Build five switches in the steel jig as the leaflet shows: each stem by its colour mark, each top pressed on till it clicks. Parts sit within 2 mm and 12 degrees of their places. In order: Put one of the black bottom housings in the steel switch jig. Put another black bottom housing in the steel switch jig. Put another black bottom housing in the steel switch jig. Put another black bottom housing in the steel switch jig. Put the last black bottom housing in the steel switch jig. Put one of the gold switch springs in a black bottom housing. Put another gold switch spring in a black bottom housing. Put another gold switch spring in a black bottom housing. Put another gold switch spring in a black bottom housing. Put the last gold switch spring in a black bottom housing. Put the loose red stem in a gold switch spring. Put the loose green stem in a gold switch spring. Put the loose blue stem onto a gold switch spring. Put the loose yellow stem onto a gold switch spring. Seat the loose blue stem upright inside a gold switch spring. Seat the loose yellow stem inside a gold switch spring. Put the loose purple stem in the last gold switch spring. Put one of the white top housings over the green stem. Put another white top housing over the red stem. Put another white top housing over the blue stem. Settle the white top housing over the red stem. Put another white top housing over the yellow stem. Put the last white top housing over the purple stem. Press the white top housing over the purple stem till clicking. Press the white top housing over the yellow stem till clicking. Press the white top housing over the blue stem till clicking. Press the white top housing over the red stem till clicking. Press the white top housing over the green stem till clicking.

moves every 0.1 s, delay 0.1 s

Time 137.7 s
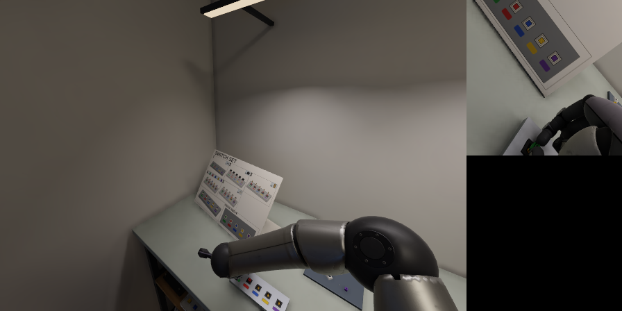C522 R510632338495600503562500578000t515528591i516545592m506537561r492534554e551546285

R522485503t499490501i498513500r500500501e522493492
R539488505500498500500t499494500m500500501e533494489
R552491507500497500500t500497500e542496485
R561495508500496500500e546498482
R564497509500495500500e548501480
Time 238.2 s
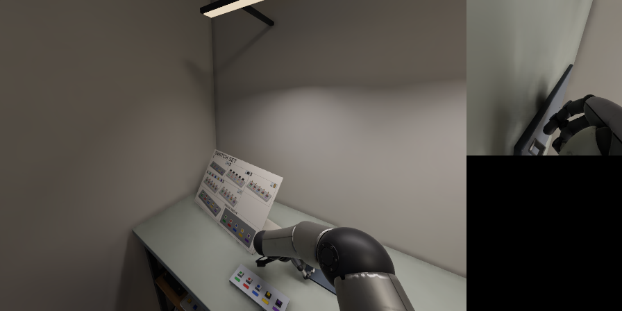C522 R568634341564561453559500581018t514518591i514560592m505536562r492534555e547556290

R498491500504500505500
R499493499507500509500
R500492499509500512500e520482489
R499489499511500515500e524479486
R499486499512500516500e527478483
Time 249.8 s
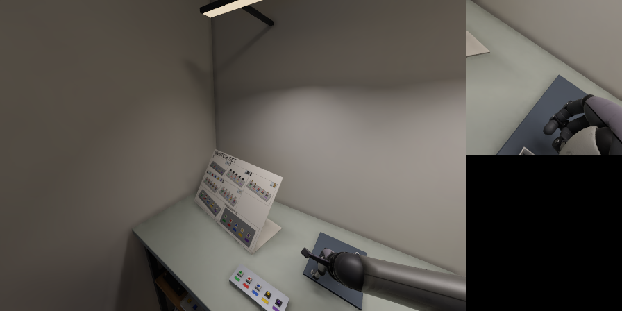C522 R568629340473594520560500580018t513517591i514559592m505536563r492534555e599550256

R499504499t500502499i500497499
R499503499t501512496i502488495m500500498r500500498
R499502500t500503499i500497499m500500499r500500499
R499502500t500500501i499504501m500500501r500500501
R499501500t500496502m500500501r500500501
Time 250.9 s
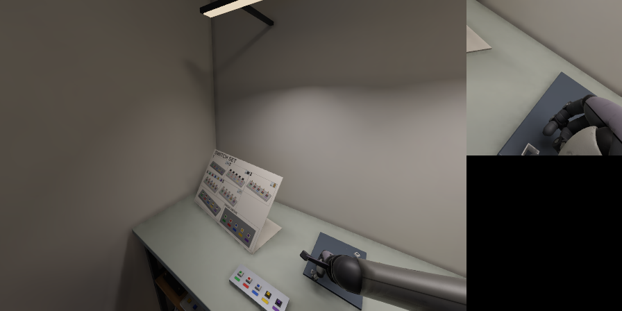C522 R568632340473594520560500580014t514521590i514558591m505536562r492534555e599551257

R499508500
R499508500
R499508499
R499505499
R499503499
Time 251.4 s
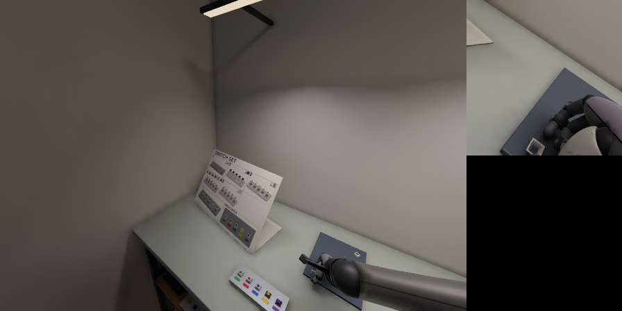C522 R568635340473594520560500580014t514521590i514558591m505536562r492534555e599553258

hold
hold
hold
Rt500504500i500496500
Rt500505500
R499499500i500495500
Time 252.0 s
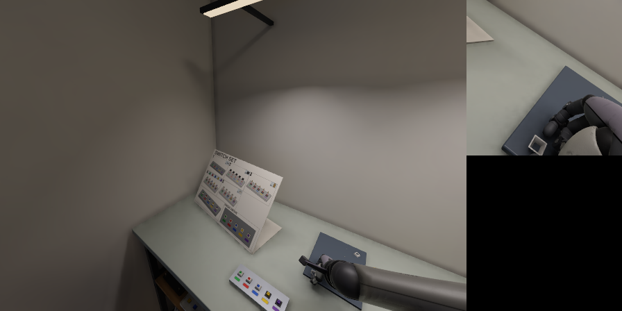C522 R568636340473594520560500580013t514522590i514558591m505536562r492534555e599554259

Ri500495500
hold
Rt500501500i500495500
Rt500502500i500495500
Rt500501500i500499500
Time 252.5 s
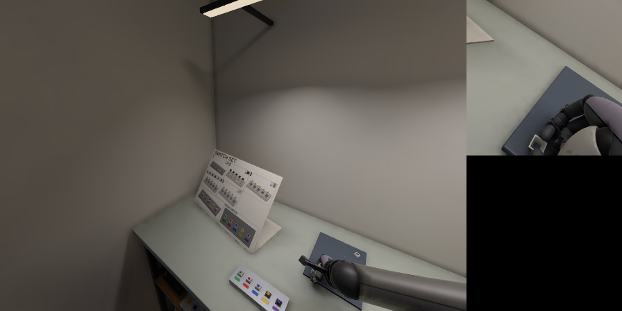C522 R568636340473594520560500580005t514526590i515551592m505536562r492534555e599553259

Rt500500499i500499499m500500499r500500499
Rm500500498r500500498
Rt501501499i501497499
Rm500500498r500500498
Ri500498500m500500498
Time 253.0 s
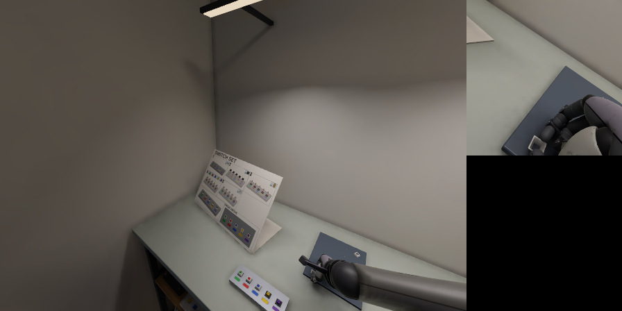C522 R568636340473594520560500580005t514526590i515550591m505536561r492534554e599553259

hold
hold
R499494500
R499487500
R499478500
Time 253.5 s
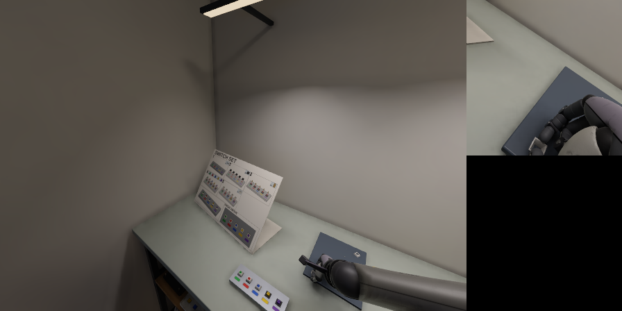C522 R568636340473594520560500580005t515526590i515549592m506536559r492534553e599553258

R499473499
R499478499499500498500
R499487500497500495500
R500495502493500491500
R501498503490500487500
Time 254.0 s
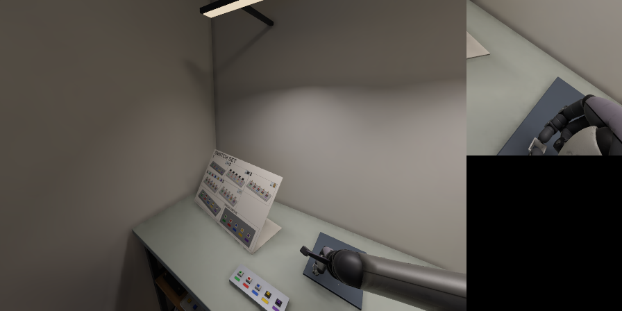C522 R568627340475595519560500580004t515526590i515549592m506536559r492534553e598548256

R501499504488500484500
R502499504487500483500
R503499504486500482500
R504500504486500482500
R505500504486500482500
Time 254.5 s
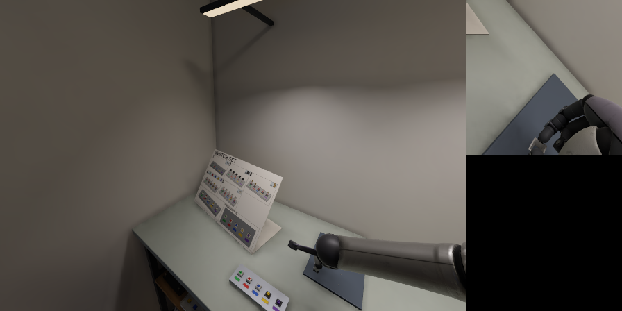C522 R570627341497600502560500580004t515526590i515549592m506536559r492534553e586541264

R506501505486500482500
R506502505486500482500
R507504505486500482500
R506505505487500482500
R505505504487500482500t499502500i500498499
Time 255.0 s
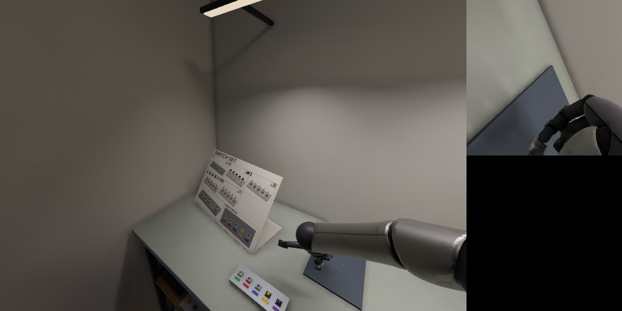C522 R574628343524595482560500580004t515526590i515549592m506536559r492534553e573541274

R503506504486500482500
R502506503486500482500e475518523
R500508502486500482500e475521522
R499508502487500482500e475522520
R498508501488500484500
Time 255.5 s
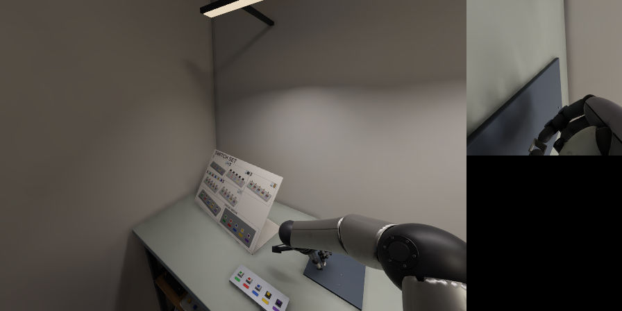C522 R577631344548580463560500580004t514526591i515549592m506536559r492534553e562548284

R498507500490500487500
R499506500494500492500
R499504499497500495500
R499503499
hold
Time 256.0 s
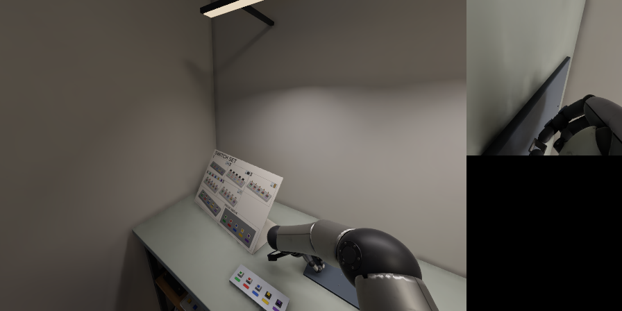C522 R577634344561565454560500580004t514526591i515549592m506536559r492534553e554556290

hold
hold
R500500499
R500501499
hold
R499501499
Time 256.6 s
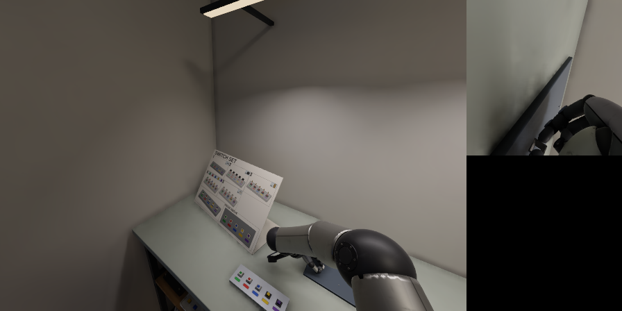C522 R577635344561564454560500580004t514526591i515549592m506536559r492534553e554556290

hold
hold
hold
Rt500501500i500499500
Rt501500500i500499500
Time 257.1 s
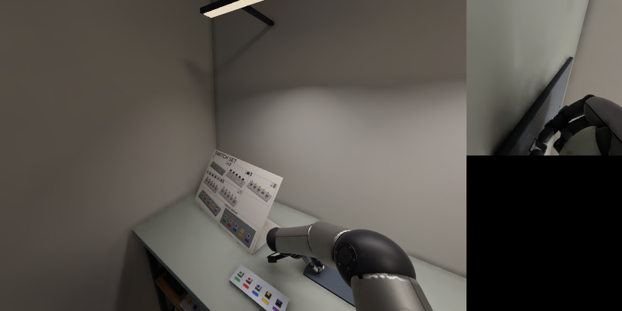C522 R577635344561564454560500580004t514526591i515549592m506536559r492534553e554557290

Rt500498500i500502500
Rt500497500i500503500
Rt499495500i499507500
Rt499492501i498511500m500500502r500500502
Rt500495500m500500503
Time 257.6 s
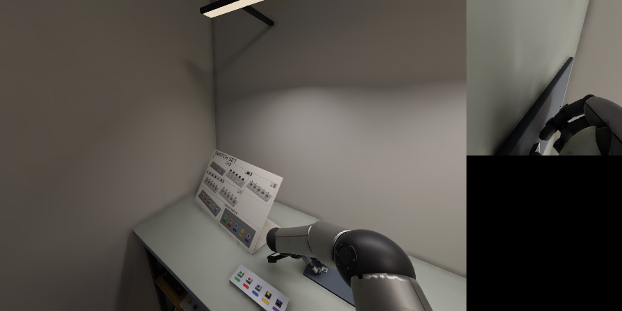C522 R577635344561564454560500580010t514522591i515553592m506536559r492534553e554557290

Rr500500502
hold
Rm500500501r500500501
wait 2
R499498500
R498496500
R497492501
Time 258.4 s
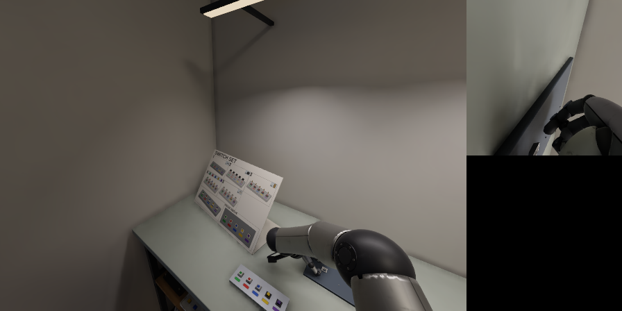C522 R577635344561564454560500580018t514518591i514561592m505536562r492534555e554557290

R496488502
R495485503
R494483503
R495485502
R496490501
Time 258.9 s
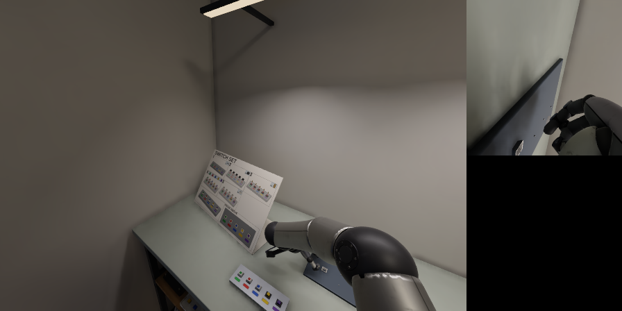C522 R576630345561564454560500580018t514518591i514561592m505536562r492534555e553554289

hold
R499498500
hold
hold
R499495499
R499490499
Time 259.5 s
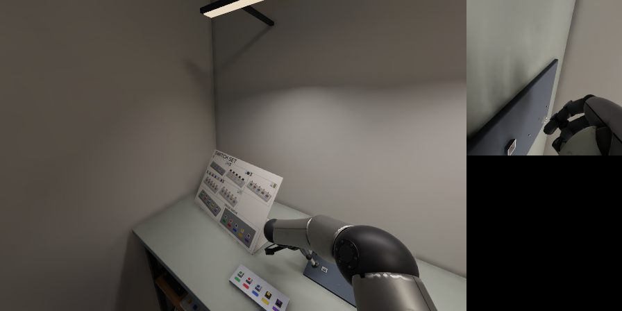C522 R575628346561564454560500580018t514518591i514561592m505536562r492534555e552553289

R499487499
R500487499
R500490499
hold
hold
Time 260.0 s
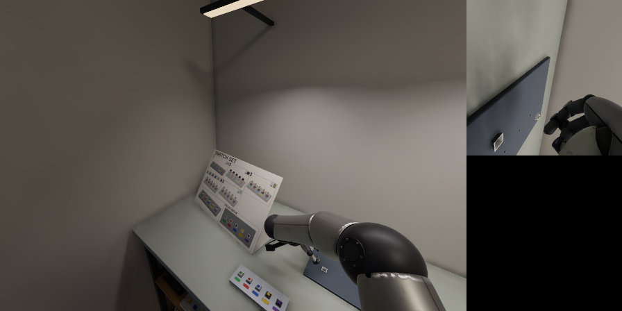C522 R575624346561564454560500580018t514518591i514561592m505536562r492534555e553551288

R499499499
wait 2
Rt500499501i500501501
Rt501495507i499506508
Rt500485513i498517513
Rt501476511i499522510
Rt499478506i500518504
Rt498485500i501511499
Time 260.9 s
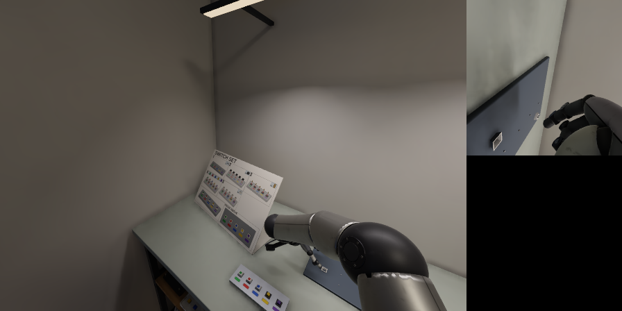C522 R575624345561564454560500580046t514500604i512581605m505536562r492534555e553551288

hold
hold
hold
Rt500499500
R499501499t500513502i500493501
R499504499498500498500t500518502i500488501e500506503
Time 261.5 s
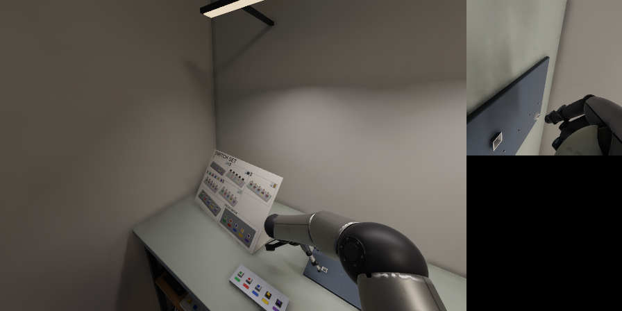C522 R575624345561564454560500580059t512490603i513585605m505536562r492534555e553551288

R500508498497499496500i500490500e499510505
R501514497496499495500t500511500
R501516496496500494500t500511500i500495499
R500514496496500494500t500512500i500491500
R500510497497500495500t500510500i500490500
